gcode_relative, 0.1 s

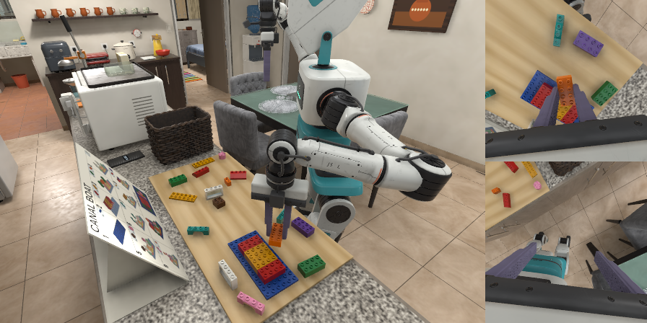R 275 -131 333, 0 0 -100, 0 -100 0, 128. L 240 519 76, 0 -1 -100, -98 19 0, 30. Base. Camera 275 1017 601, 9 -85 -52, -100 -8 -3

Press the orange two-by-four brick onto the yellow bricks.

T2 G91 G1 X6.7 Y6.9 Z1.3 A0.1 B0.0 C7.2 S0.4
